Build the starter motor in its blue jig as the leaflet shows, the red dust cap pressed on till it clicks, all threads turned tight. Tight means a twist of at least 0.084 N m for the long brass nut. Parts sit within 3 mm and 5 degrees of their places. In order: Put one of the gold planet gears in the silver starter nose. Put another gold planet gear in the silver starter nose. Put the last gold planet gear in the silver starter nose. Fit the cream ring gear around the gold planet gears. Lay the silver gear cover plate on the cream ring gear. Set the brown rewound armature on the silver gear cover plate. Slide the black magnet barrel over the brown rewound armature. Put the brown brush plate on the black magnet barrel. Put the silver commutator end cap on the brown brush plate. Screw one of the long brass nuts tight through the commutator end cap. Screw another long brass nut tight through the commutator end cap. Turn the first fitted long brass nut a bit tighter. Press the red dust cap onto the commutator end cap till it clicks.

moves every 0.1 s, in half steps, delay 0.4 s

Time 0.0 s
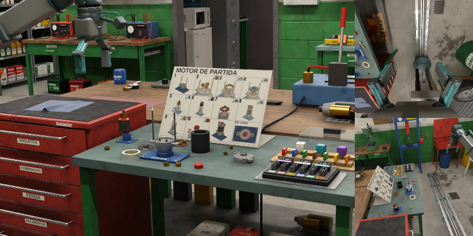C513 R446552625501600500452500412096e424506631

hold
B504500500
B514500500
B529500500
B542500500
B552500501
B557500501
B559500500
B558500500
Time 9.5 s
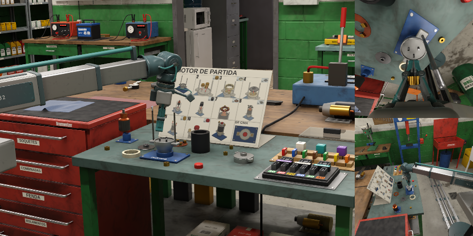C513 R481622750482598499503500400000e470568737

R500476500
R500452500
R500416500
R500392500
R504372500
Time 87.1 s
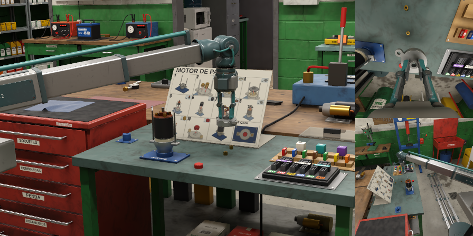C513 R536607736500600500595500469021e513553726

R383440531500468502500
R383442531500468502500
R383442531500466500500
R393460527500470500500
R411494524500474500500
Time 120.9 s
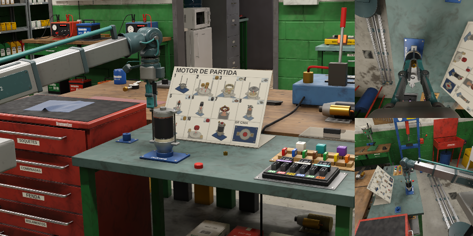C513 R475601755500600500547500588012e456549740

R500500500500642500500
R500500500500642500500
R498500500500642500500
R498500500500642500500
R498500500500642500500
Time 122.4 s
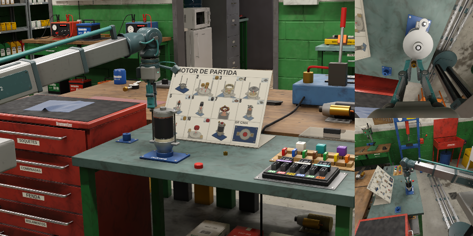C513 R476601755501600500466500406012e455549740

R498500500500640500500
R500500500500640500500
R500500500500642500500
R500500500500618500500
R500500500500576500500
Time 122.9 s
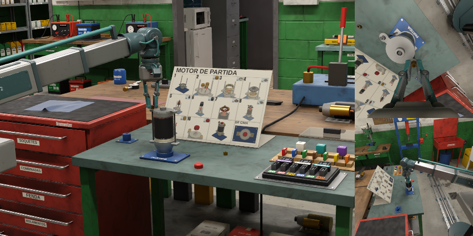C513 R476601755500600500402500479012e456549740

hold
hold
hold
hold
R500500500500500500510
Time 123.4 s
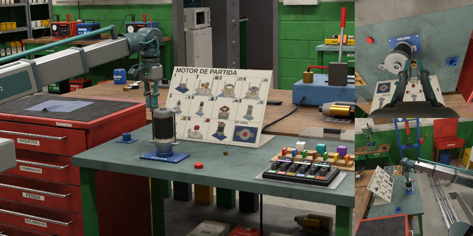C513 R475601755500600500421500562012e456549740

R500500500500500500509
hold
hold
hold
hold
R500500500500492500500
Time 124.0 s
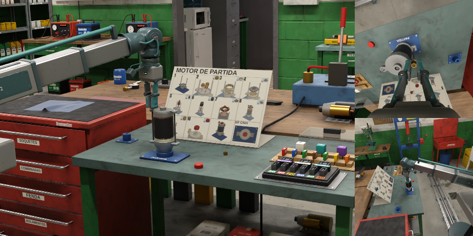C513 R475601755500600500425500566013e456549740

R500500500500456500500
R500500500500414500500
R500500500500382500500
R500500500500368500500
R500500500500364500500
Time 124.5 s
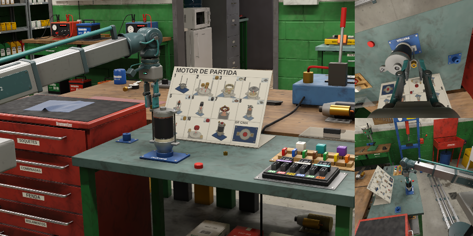C513 R475601755500600500423500564021e456549740

R500500500500362500500
R500500500500362500500
R500500500500362500500
R500500500500362500500
R500496500500368500500
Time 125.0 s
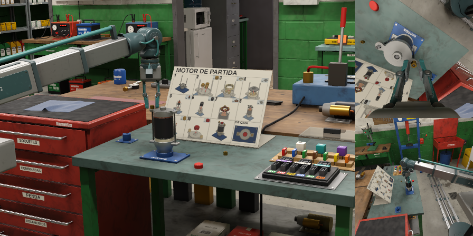C513 R475601755500600500401500486021e456549740

R500476500500404500500
R504456500500444502509
R526450499500468500500
R554462498500472500500
R586484496500466500500
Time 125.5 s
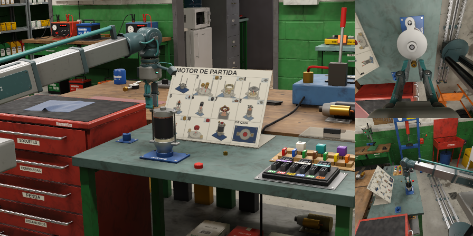C513 R475601755500600500455500411021e455549740

R608506495500458500500
R620522493500452500500
R624528491500450500500
R626528492500448500500
R626528492500448500500
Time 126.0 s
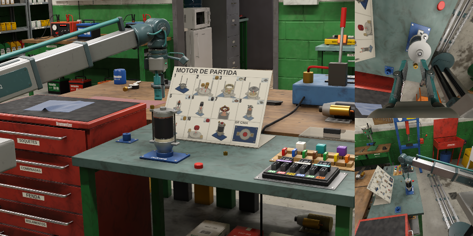C513 R485594754500600500482500402030e462542740

R626528494500450500500
R624528493500450498500
R616534493500450498500
R608542493500448498500
R590556495500448500500
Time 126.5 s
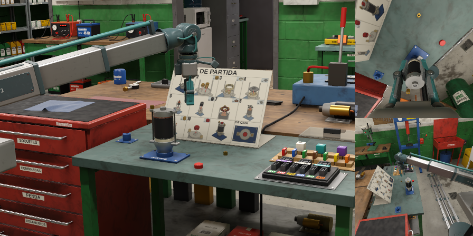C513 R511599753499600500518500402030e487546740

R572570496500450500500
R550590497500450500500
R530602499500450498500
R516614498500456498500
R506616498500466498500
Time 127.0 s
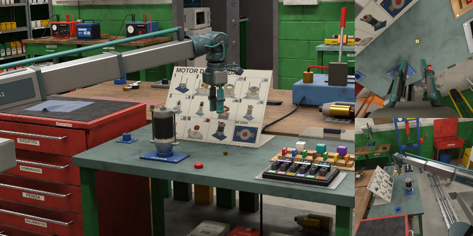C513 R533608752500600500552500415030e510552740

R502604500500480500500
R500580500
R500548500
R498524500
hold
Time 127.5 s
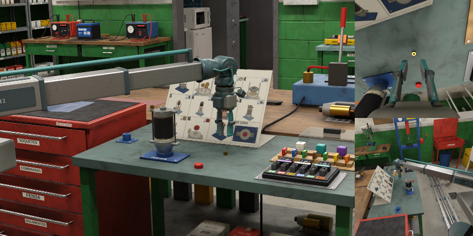C513 R539630751500600500576500435030e516571740

hold
hold
R500514500500504500500
R500528500500506500500
R500536500500506500500
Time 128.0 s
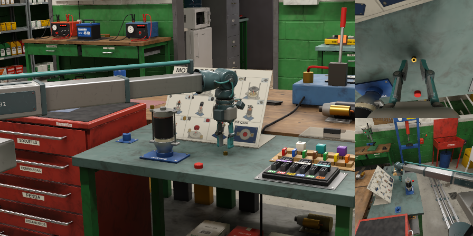C513 R538638751500600500577500437030e516581740

R502536500
R500526500
hold
hold
hold
R500500500500500500470
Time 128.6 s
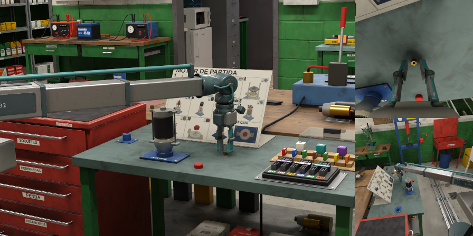C513 R538642751500600500576500434030e516585740

hold
hold
hold
hold
hold
hold
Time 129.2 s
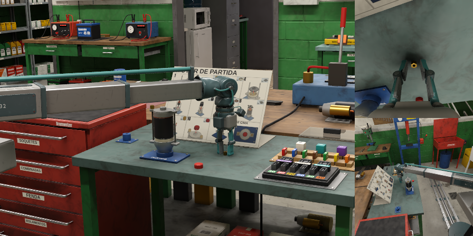C513 R538645751500600500575500434030e516587740

hold
R500488500
R496468500500498500500
R486448498500490500500
R470438495500474500500
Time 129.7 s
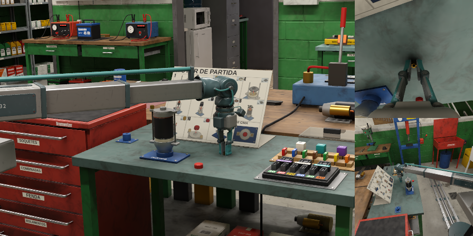C513 R538645751500600500575500434012e516587740

R458434493500462500500
R450432493500454500500
R446432492500452500500
R444432492500452500500
R444432490500452500500
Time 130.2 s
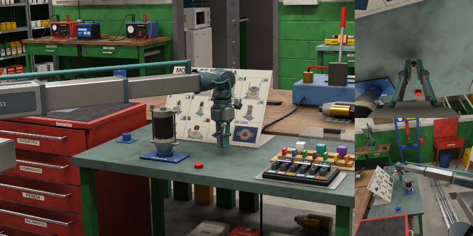C513 R536637751500600500580500441012e514581740

R444434490500452500500
R446434490500452500500
R446434490500452500500
R446432490500452500500
R444432490500452500500
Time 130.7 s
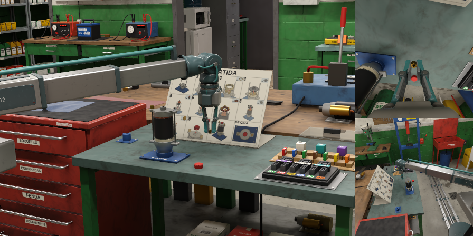C513 R525624749500600500595500468012e503568738

R444432490500452500500
R444432492500452500500
R444434492500452500500
R444434492500452500500
R446434490498452500500
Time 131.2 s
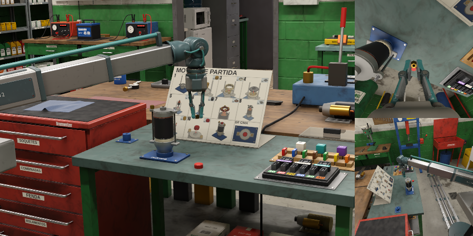C513 R514610747500600500600500502012e492556735

R446434490498452500500
R450454491500456502500
R458486493500464502500
R470520495500474502500
R484542498
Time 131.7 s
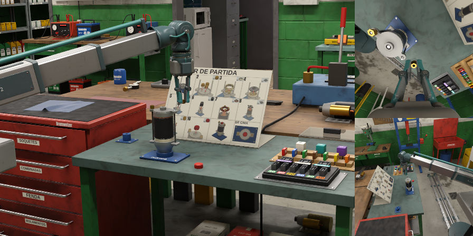C513 R502594745501600500592499539012e481544733

R494542500
R498528500
hold
hold
hold
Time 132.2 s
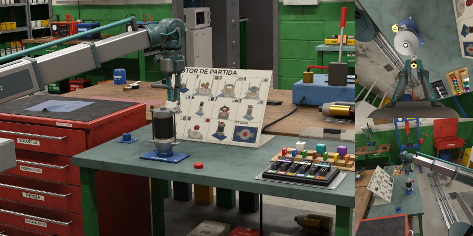C513 R495594744500600500582500558012e474542732

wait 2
R502508500
R502514500
R502522500
R500522500
R500518500
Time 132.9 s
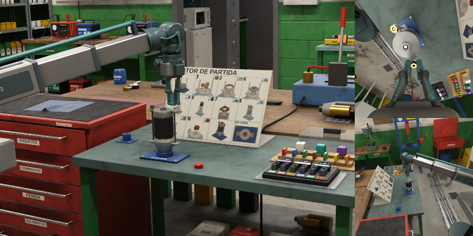C513 R495597744500600500582500558012e474545732

hold
hold
R500502500500546500500
R500502500500592500500
R500502500500628500500
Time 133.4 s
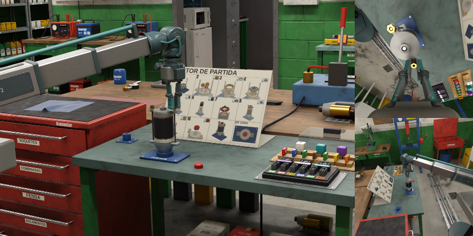C513 R495600744500600500582500558012e474548732

R500502500500642500500
R500502500500646500500
R500502500500646500500
R500502500500648500500
R500502500500648500500
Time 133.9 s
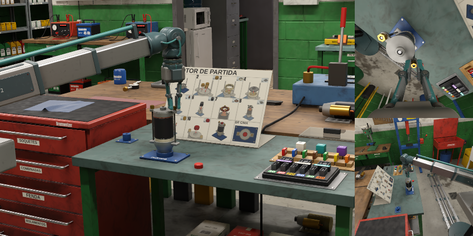C513 R495601744500600500595500532012e474548732

R500502500500648500500
R500502500500648500500
R500502500500648500500
R500502500500648500500
R500502500500648500500
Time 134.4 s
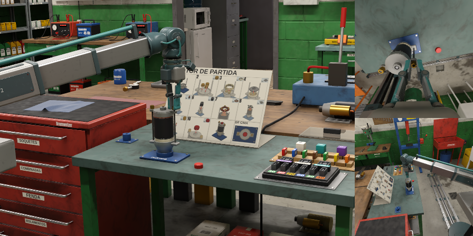C513 R495601744500600500569500428012e474548732

R500502500500648500500
R500502500500648500500
R500502500500646500500
R500502500500646500500
R500502500500648500500
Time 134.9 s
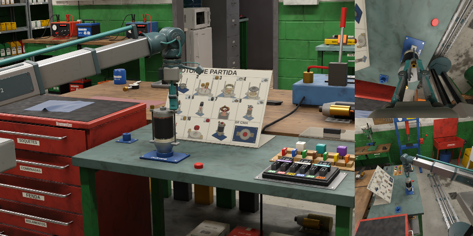C513 R495601744500600500472500404012e473548732

R500502500500648500500
R500502498500648500500
R500502498500648500500
R500502498500640500500
R500502500500602500500
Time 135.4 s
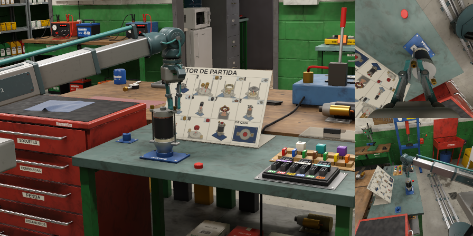C513 R495601744500600500406500465012e473548732

hold
hold
R500502500500508500500
hold
hold
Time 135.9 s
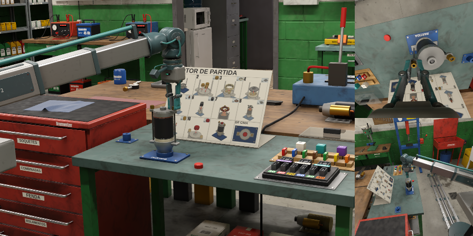C513 R495601744500600500425500566012e473548732

hold
R500502498500500500510
R500502500500500500509
hold
hold
hold
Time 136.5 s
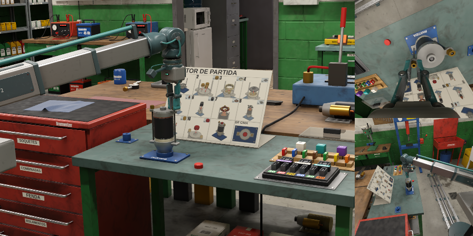C513 R495601744500600500432500573012e473548732

hold
R500500500500476500500
R500500500500434500500
R500500500500394500500
R500498500500372500500
R500498500500362500500
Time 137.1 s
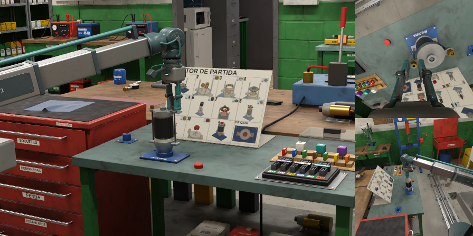C513 R495601744500600500432500573021e473549732

R500500500500360500500
R500500500500358500500
R500500500500358500500
R500500500500358500500
R500500500500360500500
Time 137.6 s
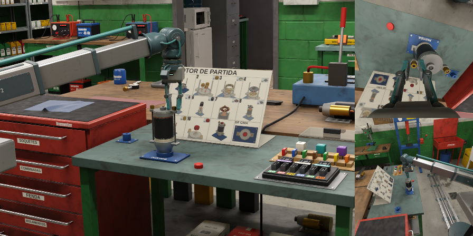C513 R495601744500600500403500524021e473548732

R500500500498360500500
R500500500498360500500
R500498500500358500500
R500498500500358500500
R500498500500358500500
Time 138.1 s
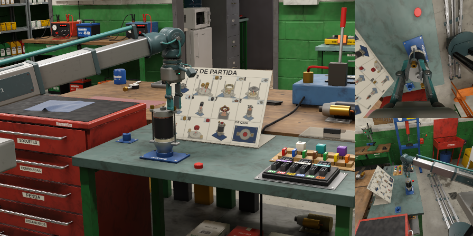C513 R495601744500600500428500431021e473548732

R500500500500358500500
R500500500500358500500
R500500500500358500500
R500500500500360500500
R500500500500360500500
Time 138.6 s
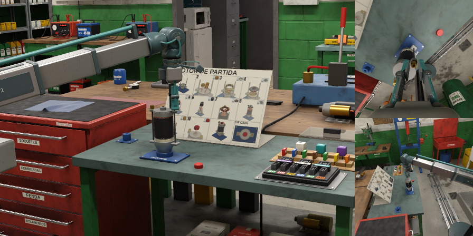C513 R495601744500600500530500405021e473548732

R500500500500358500500
R500500500500358500500
R500500500500358500500
R500498500500358500500
R500498500500358500500
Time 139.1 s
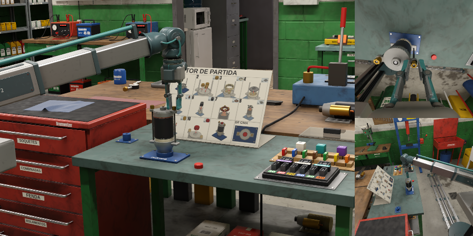C513 R495601744500600500593500464021e474548732

R500498500500358500500
R500500500500384500500
R500500500500426500500
hold
hold
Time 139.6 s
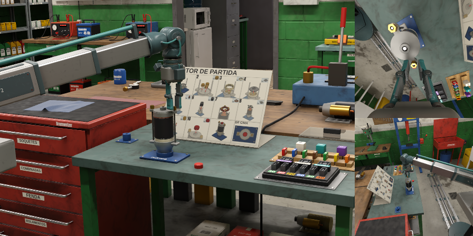C513 R495601744500600500573500568021e474548732

hold
hold
R500500500500500500479
hold
hold
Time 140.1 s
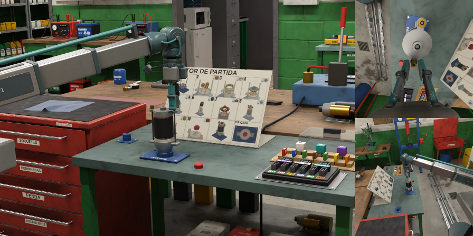C513 R495600744500600500529500596021e474548732

hold
hold
hold
R500500500500524500500
R500500500500566500500
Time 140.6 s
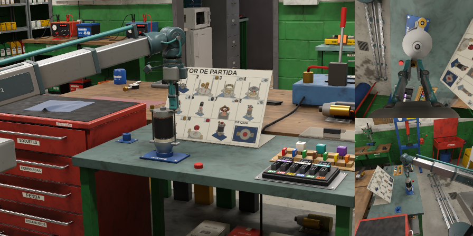C513 R495600744500600500529500596013e474548732

R500500500500606500500
R500500500500628500500
R500500500500638500500
R500500500500640500500
R500500500500642500500
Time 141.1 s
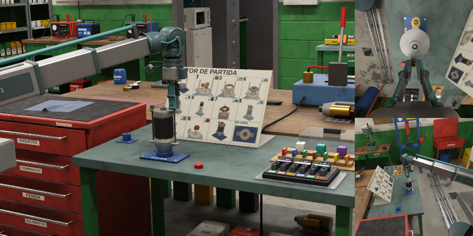C513 R495600744500600500548500588012e474548732

R500500500500642500500
R500500500500642500500
R500500500500642500500
R500500500500642500500
R500500500500642500500
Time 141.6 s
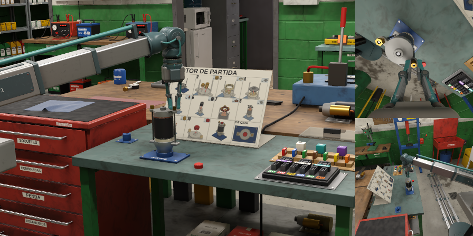C513 R495601744500600500600500509012e474548732

R500500500500640500500
R500500500500640500500
R500500500500642500500
R500500500500642500500
R500500500500642500500
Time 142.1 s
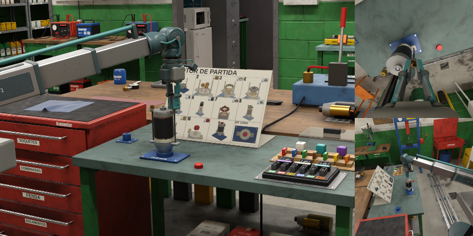C513 R495601744500600500561500421012e473548732

R500500500500642500500
R500500500500642500500
R500500500500642500500
R500500500500640500500
R500500500500640500500
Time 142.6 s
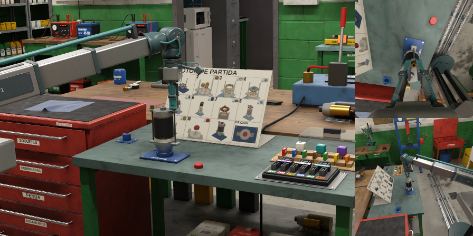C513 R495601744500600500466500406012e473548732

R500500500500642500500
R500500500500642500500
R500500500500642500500
R500500500500642500500
R500500500500618500500
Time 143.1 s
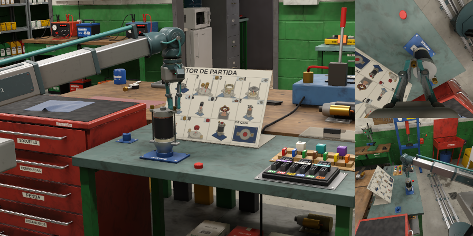C513 R495601744500600500405500469012e473548732

R500500500500574500500
hold
hold
hold
hold
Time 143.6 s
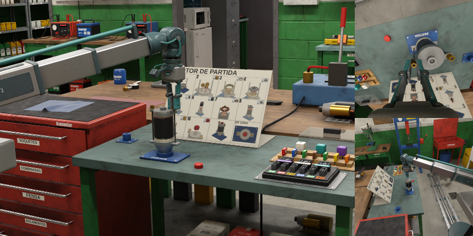C513 R495601744500600500425500567012e474548732

R500500500500500500510
R500500500500500500509
hold
hold
R500500500500494500500
R500500500500456500500
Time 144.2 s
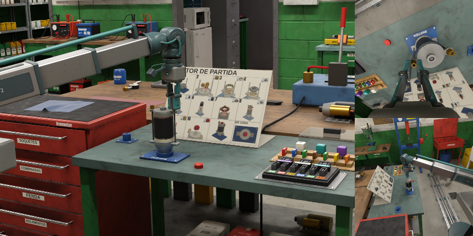C513 R495601744500600500432500573012e474548732

R500500500500412500500
R500500500500380500500
R500500500500366500500
R500500500500360500500
R500500500500358500500
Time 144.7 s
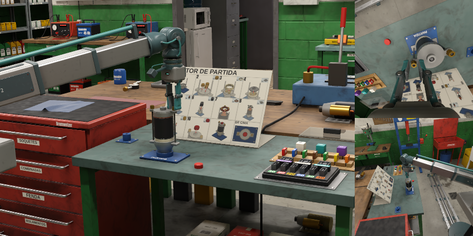C513 R495601744500600500430500571021e474548732

R500500500500358500500
R500500500500360500500
R500500500500360502500
R500500500500360502500
R500500500500358500500
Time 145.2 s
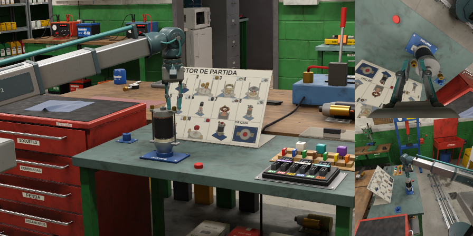C513 R495601744500600500401500484021e473548732

R500500500500358500500
R500500500500358500500
R500500500500358500500
R500500500500358500500
R500500500500358500500
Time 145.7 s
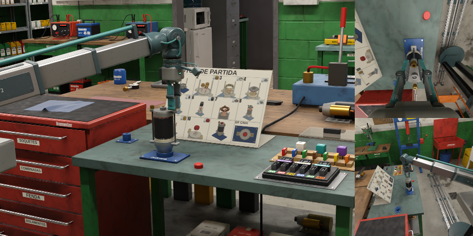C513 R495601744500600500461500408021e474548732

R500500500500360500500
R500500500500360500500
R500500500500358500500
R500500500500358500500
R500500500500358500500
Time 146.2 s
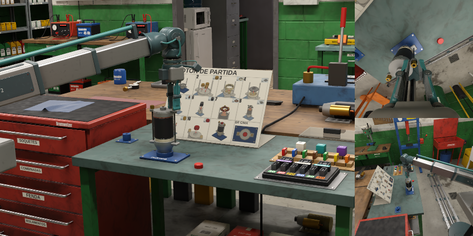C513 R495601744500600500557500418021e473548732

R500500500500358500500
R500500500500358500500
R500500500500360500500
R500500500500360500500
R500500500500366500500
